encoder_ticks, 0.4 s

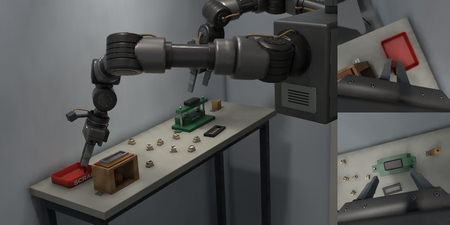R joints 105 -2 -106 75 -70 1 -24, 627 11 158, 32 7 -94, 21 -98 0, 86. L joints 105 56 -128 88 -68 -13 5, 546 576 62, 17 35 -92, 90 -44 0, 15. Torso joints 740. Camera -863 1384 712, 74 -60 -31, -65 -76 -7
3238,2030,847,2901,1251,2055,1773,86,3248,2682,596,3044,1277,1895,2107,15,740

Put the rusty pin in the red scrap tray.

3326,2061,825,3066,1267,2092,1903,86,3167,2678,629,2971,1327,1833,2054,15,740
